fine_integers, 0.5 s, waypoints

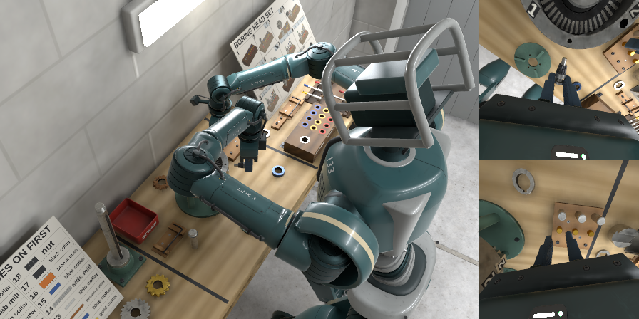R 548 -161 68, -1 -1 -100, 34 -94 1, 26. L 387 -57 149, 0 0 -100, 50 -87 0, 17. Base. Camera -70 725 1219, 35 -55 -76, -85 -53 0
54824,-16126,6842,30866,5442,-105,2571,38711,-5693,14868,30316,8082,2,1701,0,0,0

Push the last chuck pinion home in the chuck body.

54832,-16122,6837,30869,5442,-103,2571,40378,-4757,13483,30310,8069,9,0,-17,-5,-2
